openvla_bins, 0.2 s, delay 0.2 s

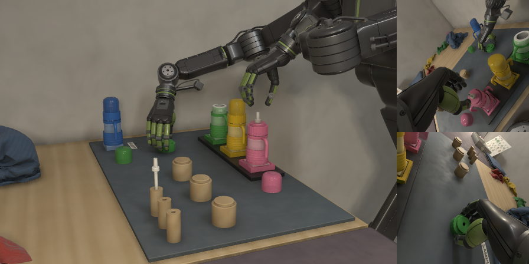R -98 36 1442, 0 96 28, -15 28 -95, 46, tips 15 16 124, 22 77 125, 4 78 125, -12 70 122, -27 87 109. L 159 -82 1222, -3 97 24, 100 3 1, 31, tips 15 -24 124, 21 -70 126, 4 -70 126, -13 -71 121, -28 -73 110. Base. Camera 470, -1 -96 -28

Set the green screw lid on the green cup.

139 101 124 127 92 117 84 128 128 128 128 128 128 128 128 128 128 128 128 128 129 128 132 150 112 130 151 135 164 128 128 128 128 128 128 128 128 128 128 127 128 128 128 128 128 128 128
